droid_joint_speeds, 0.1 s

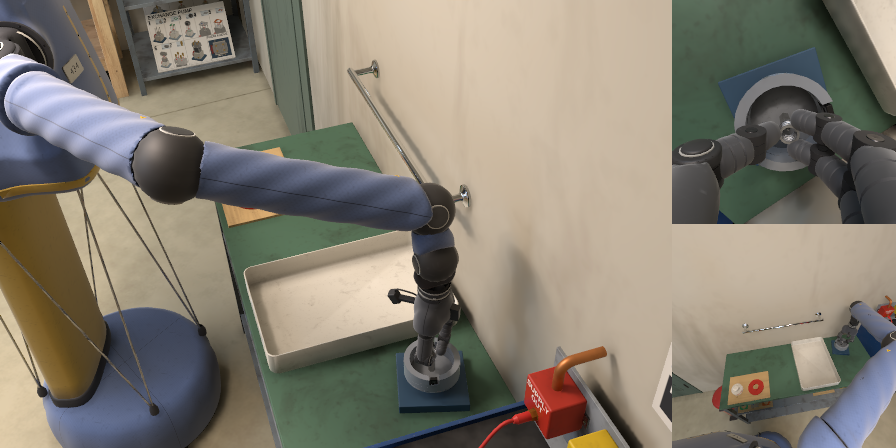R joints 98 46 -124 59 -67 23 40, 899 -604 113, -1 8 -100, 41 91 7, 7, tips 0 -15 177, 15 15 178, -15 14 178. Torso joints 728. Base. Camera 785 -1606 1281, -4 77 -64, 100 -1 -7

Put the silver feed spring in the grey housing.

[0.00, 0.00, 0.00, 0.00, 0.00, 0.00, 0.00, 1.00, 0.000, 0.000, 0.000, 0.000, 0.000, 0.000, 0.000, 0.000, 0.000, 0.000, 0.000, 0.000, 0.00]
